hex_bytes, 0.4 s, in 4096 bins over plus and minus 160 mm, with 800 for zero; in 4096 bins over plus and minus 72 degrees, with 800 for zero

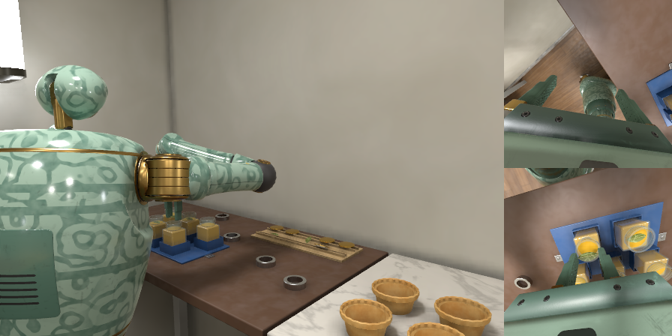R -249 313 1169, 0 100 0, -72 0 69, 37. L -645 281 1298, 1 100 0, 100 -1 -6, 110. Base. Camera 435, 0 14 99, 100 2 0

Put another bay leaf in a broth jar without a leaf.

8057FB8728047F380098A800800800800800800000800800800
